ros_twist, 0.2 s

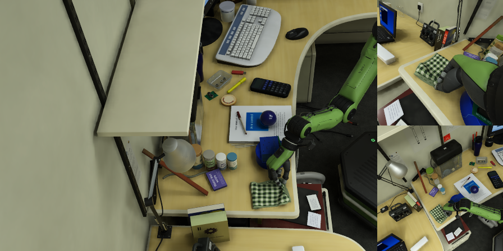R 714 -109 16, 12 31 -94, 94 -33 1, 0, tips 15 37 125, 16 56 126, 6 44 74, -10 40 66. Camera 1475 540 1452, -36 -57 -74, -77 63 -12

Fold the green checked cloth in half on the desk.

twist: {linear: {x: 0.023, y: 0.025, z: -0.004}, angular: {x: 0.04, y: -0.03, z: 0.00}}
gripper: {position: 0.000}
thumb: {thumb_x: 0.004, thumb_y: 0.021, thumb_z: 0.001}
index: {index_x: 0.005, index_y: -0.020, index_z: 0.001}
middle: {middle_x: 0.000, middle_y: 0.000, middle_z: 0.000}
ring: {ring_x: 0.000, ring_y: 0.000, ring_z: 0.000}
